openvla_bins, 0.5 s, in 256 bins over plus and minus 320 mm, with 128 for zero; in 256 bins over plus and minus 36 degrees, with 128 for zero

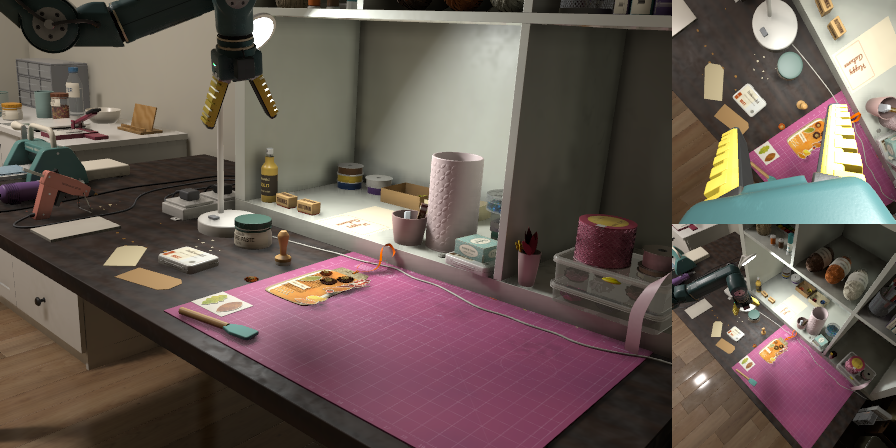R -176 -189 1252, -2 86 51, 89 -22 40, 92. Base. Camera 1197, 4 -96 -28

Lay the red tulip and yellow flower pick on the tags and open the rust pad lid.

119 142 119 170 185 148 255 128 128 128
